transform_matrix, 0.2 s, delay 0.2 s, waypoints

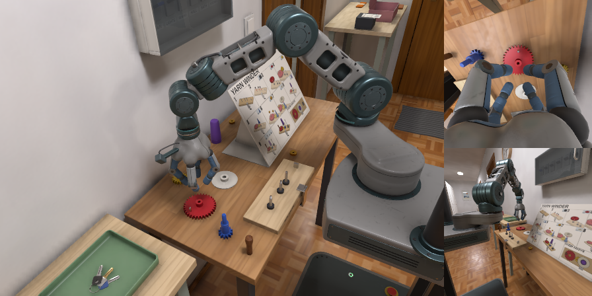R 519 182 874, 0 0 -100, 51 -86 0, 36, tips 0 -28 157, 28 0 157, 0 28 157, -28 0 158. Base. Camera 56 713 1500, 45 -66 -60, -85 -52 -7
matrix: 0.860 0.511 -0.003 0.519 0.511 -0.860 0.002 0.182 -0.002 -0.003 -1.000 0.874; gripper: 0.036; thumb: 0.000 -0.028 0.157; index: 0.028 0.000 0.157; middle: 0.000 0.028 0.157; ring: -0.028 0.000 0.158
base: 0.000 0.000 0.000

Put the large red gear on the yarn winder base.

matrix: 0.860 0.511 -0.002 0.519 0.511 -0.860 0.002 0.183 -0.001 -0.003 -1.000 0.841; gripper: 0.037
